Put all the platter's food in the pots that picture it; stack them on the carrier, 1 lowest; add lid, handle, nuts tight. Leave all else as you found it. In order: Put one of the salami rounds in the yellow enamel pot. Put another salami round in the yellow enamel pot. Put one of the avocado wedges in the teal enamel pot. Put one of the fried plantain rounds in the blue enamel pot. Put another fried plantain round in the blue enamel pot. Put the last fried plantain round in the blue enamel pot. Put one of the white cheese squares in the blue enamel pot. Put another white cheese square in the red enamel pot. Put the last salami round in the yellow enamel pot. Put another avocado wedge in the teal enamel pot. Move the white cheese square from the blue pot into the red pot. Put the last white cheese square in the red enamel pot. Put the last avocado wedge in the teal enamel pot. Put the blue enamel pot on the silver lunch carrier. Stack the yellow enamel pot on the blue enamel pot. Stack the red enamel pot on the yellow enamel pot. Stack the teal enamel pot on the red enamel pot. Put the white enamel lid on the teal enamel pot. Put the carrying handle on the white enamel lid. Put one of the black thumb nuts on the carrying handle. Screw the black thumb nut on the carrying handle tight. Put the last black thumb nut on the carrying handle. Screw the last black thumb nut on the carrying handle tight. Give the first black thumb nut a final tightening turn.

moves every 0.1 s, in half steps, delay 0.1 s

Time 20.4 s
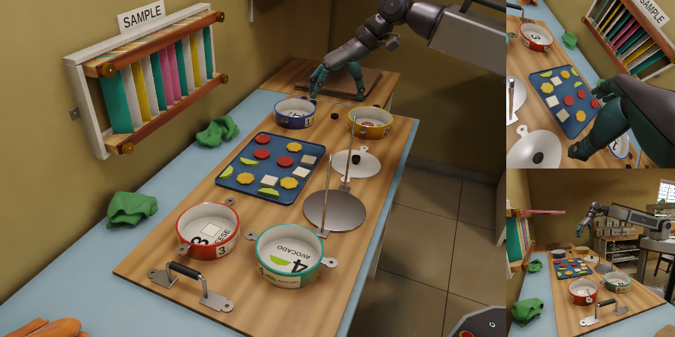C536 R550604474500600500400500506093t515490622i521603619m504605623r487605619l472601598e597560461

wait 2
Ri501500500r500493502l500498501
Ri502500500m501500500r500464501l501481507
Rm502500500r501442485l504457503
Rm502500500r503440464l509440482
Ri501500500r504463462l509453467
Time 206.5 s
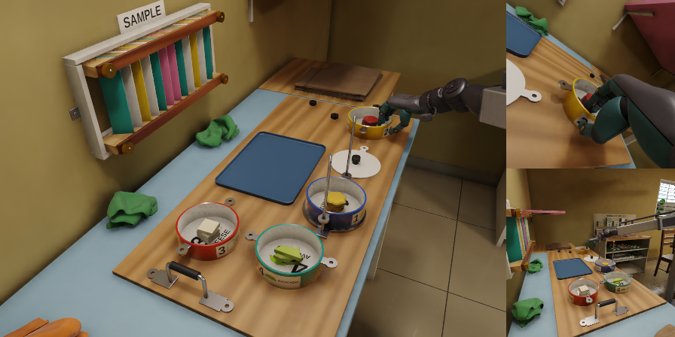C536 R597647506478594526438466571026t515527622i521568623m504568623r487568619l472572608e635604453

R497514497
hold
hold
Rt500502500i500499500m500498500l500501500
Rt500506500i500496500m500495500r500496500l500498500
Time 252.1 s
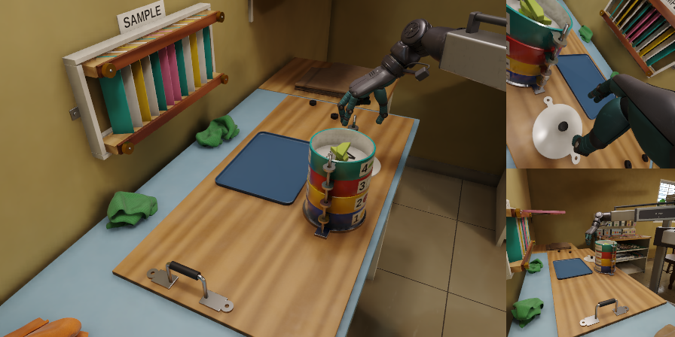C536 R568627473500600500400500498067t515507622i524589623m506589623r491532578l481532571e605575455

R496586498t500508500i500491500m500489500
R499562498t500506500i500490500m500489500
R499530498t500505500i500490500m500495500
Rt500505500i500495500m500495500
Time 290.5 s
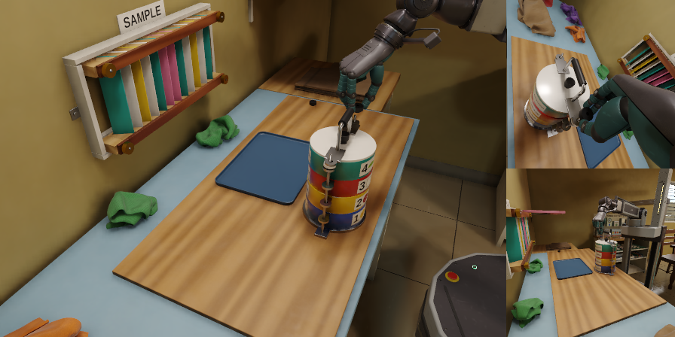C536 R556596443500600500405500470018t515530622i524565623m507562623r492529564l483531556e605549453

R498500504
hold
hold
hold
R498510504500498500500
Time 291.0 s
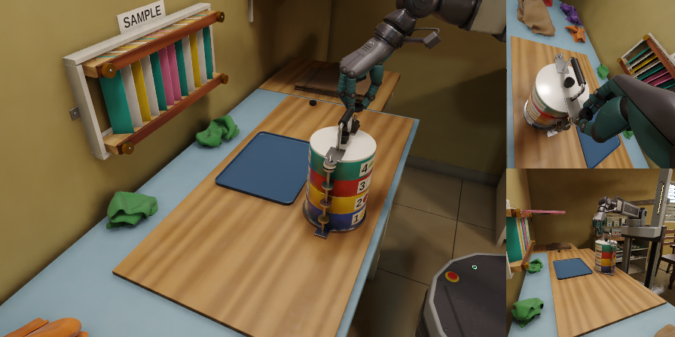C536 R556596443500600500405500470018t516530622i524565623m507562623r492529564l483531556e605549454

R500518506501498501500
R501520504
R500516503
R499510501
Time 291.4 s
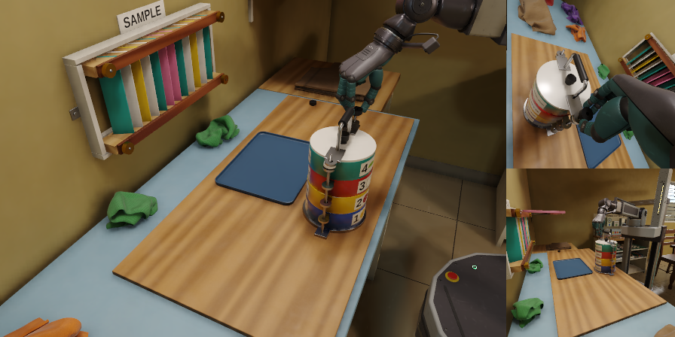C536 R556599444499600500405499469018t516530622i524565623m507562623r492529564l483531556e606552454

hold
hold
R499500501
R499492501
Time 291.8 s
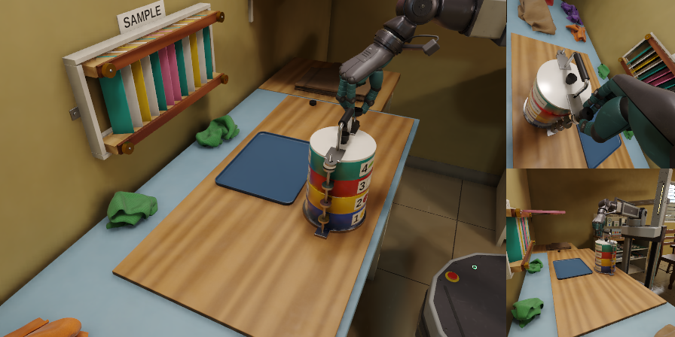C536 R556599444499600500405499469017t516530622i524564623m507561623r492529564l483531556e606552454

R497486503
R499482501
R499488501
hold
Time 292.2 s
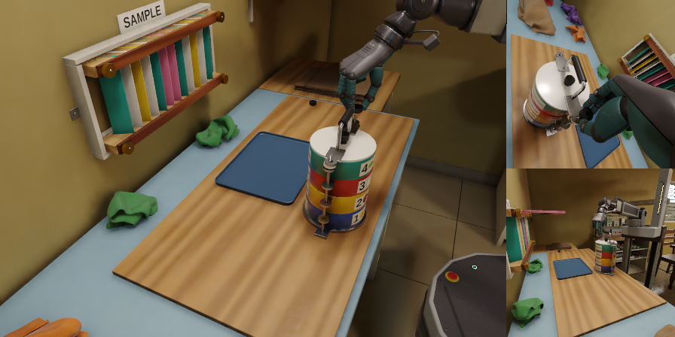C536 R556596444499600500405499469018t516530622i524565623m507562623r492529564l483531556e606549454

hold
hold
R499508501499500499500
R497516500
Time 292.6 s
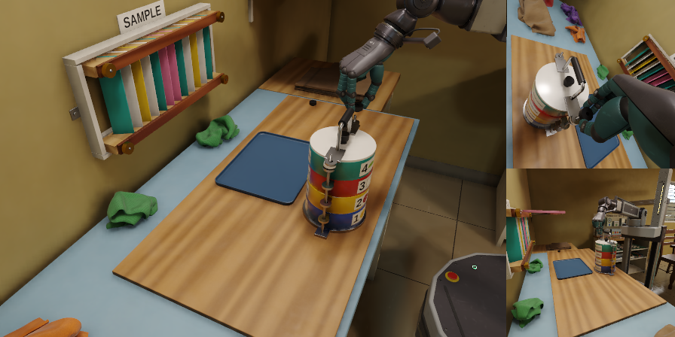C536 R556597444500600500405500469018t516530622i524565623m507562623r492529564l483531556e606550454

R497518500
R499516501
R499512501
hold
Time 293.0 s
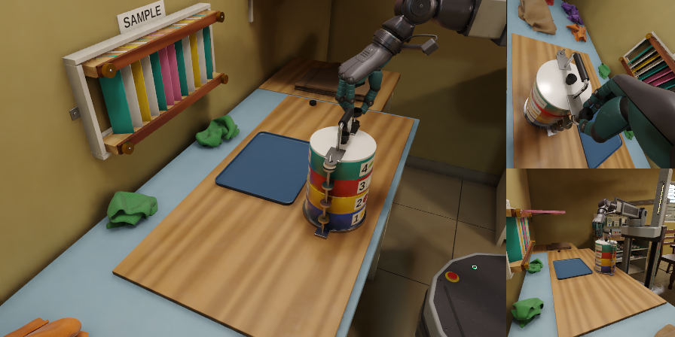C536 R555600444500600500405500469018t516530622i524565623m507562623r492529564l483531556e605552454

hold
hold
R500508500t502518494i499491498m499489495
R500516500500508500500t502521492i499489497m499488494
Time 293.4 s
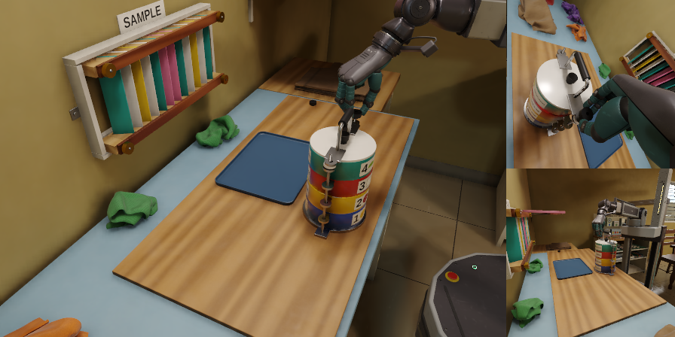C536 R555601444500600500405500469017t516531622i524564623m507562623r492529564l483531556e605553454

R500512500500542500500m499487494
R500506500501580499500t502521492
R501500499501598499500
R500500500500602500500
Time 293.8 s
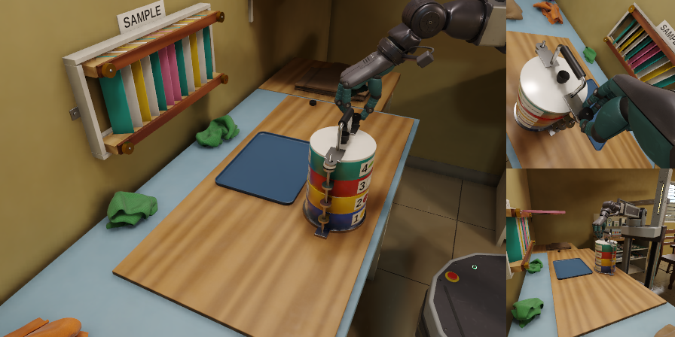C536 R556603444501600500402501517016t515531622i525564623m507561623r492529564l483531556e608554443

R500500500501602501500
R499500499503602500500
R499500499503602500500
R497498500501604499500
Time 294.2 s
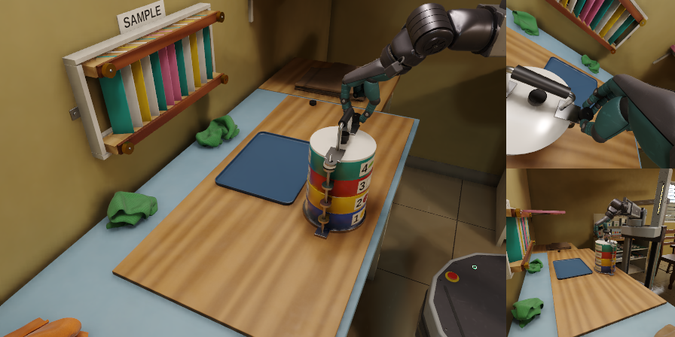C536 R556603444500600499440500580016t514531622i525563623m507561623r492529564l483531556e600554428

R497500500501604499500
R497500500501596499500t503516495i498493499m499490496
R497498500501560499500t501506499i499498500m500497499r500500499
Rt501500500i500501500m500501500r500499500l500500499
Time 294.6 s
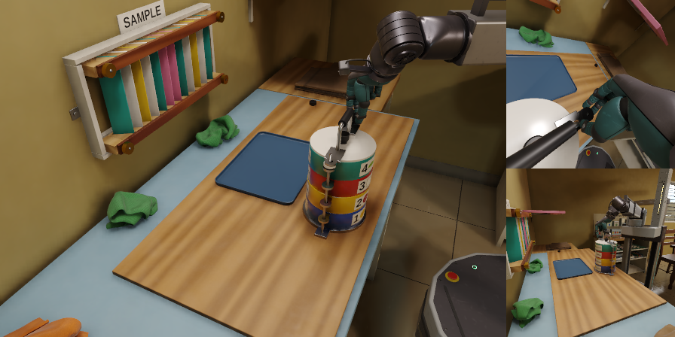C536 R556603443500600500497500600017t514531622i525564623m506562623r492529564l483531556e586554421

Rt501499500i501501500r499500500l499500500
R499500501500492500500i500501500r500501500l500500501
R498500504500452503500t501499499m500500499r500501500l501500501
R497502505497410505500t500497499i500503499m500502499l501500500
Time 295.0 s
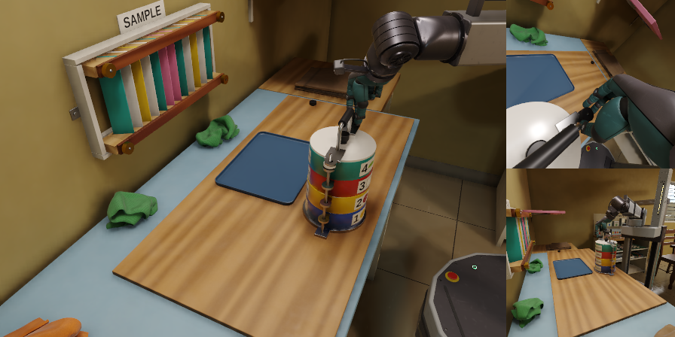C536 R556603443500600500485500599021t514529622i525566623m506564623r492529565l483531557e588554421

R498500504495390507500t500495500i500504500m500507500r500500503l500500502
R500500503495386507500t500496500i499504500m500507500r499501507l500499506
R501500504493386507500t501499500i499501500m500503500r499501506l500499508
R498500504491386505500i499500500l500500506
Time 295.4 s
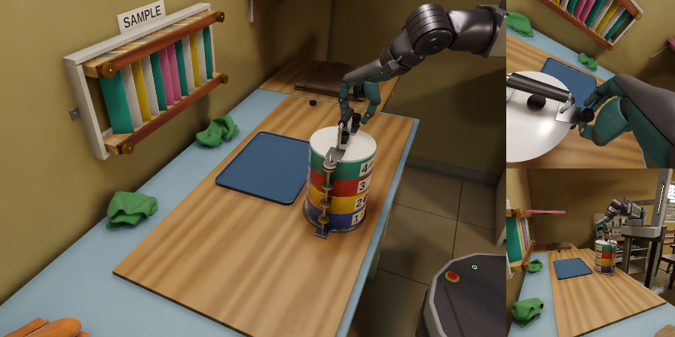C536 R556603443498600495417502556030t515524622i524569623m506571623r492530571l483530562e606555436

R497500505491386505500r500501503l500501504
R496500504490388504500t500502500i500499500m500498500r500501506l500502507
R494500503490386501500t500505500i500495500m500495500
R494500503489392499500m500495500
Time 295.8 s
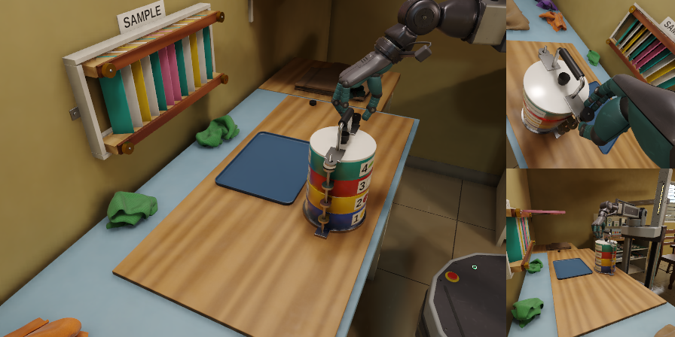C536 R555603443504599490403501475026t515527622i524568623m506568623r492531577l482532569e604555456

R494498503492430500500t500504500m500496500
R497498503494480500500t500502500m500499500
R501500501499544499500t500510497i499496499m500497498r500499497l500500499
R501502501499592499500t501517494i499492498m500494497r500499496l501499496
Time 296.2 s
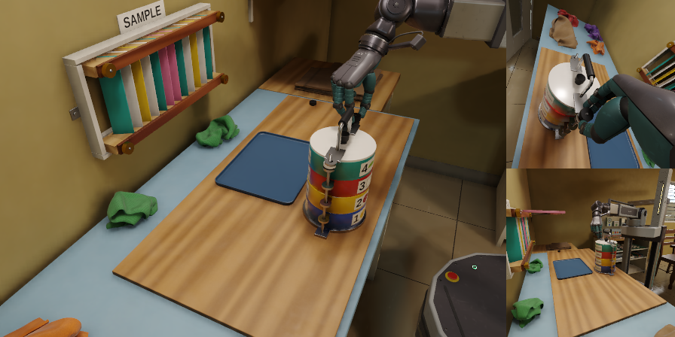C536 R555603444506599488409500459020t515529622i524564623m506564622r492531578l482532570e601555461

R503500500500612500500t502517494m499493497r500499496l502499496
R503500500500614500500t503517494i498491498m499492497r500499496l502500496
R500500500500616500500r500499496l502500496
R500500500501618501500r500499496l501499496
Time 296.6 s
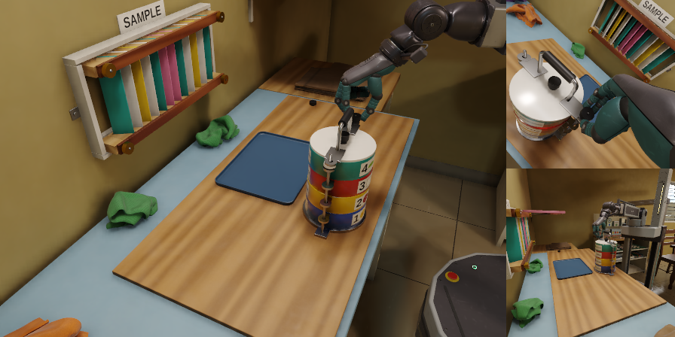C536 R556603444496599486408501540017t514531621i524564623m506563622r492530573l484531564e610555443

R500500500503620500500m500493498r500499496l500499496
R497500500503620500500t504515495m500494498r500499496l500499497
R497500500503620500500t504514496i499492498m500495498r500499496l500500497
R497498500501614499500t504513496i499493498r500499496
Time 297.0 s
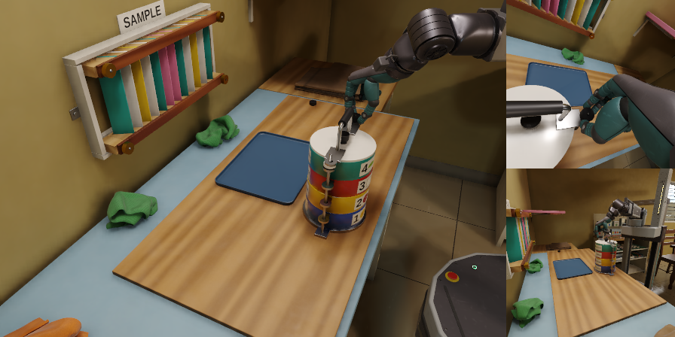C536 R556603443486599495473501596018t514530622i524563623m505562622r492528569l483530559e598555425

R497498500501576499500t504512497i499494499m500496499r500500496
R497498503501530499500i499495499l500501499
Rt505511497r500500497
Rt504509497i499496499m501497499r500500497
